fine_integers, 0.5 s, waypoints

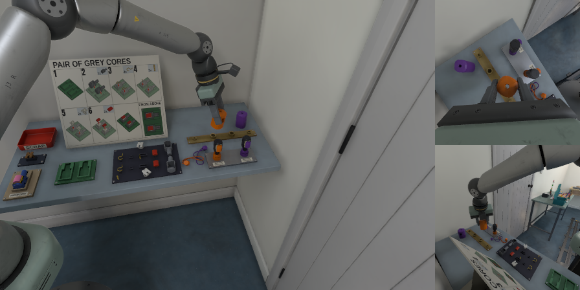R 552 -410 120, -9 -32 -94, -99 16 4, 41. Base. Camera -150 -444 617, 75 4 -66, 10 -99 5
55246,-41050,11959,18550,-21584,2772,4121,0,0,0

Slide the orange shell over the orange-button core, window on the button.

47372,-41644,12757,11425,-24220,2882,126,-1,-1,1
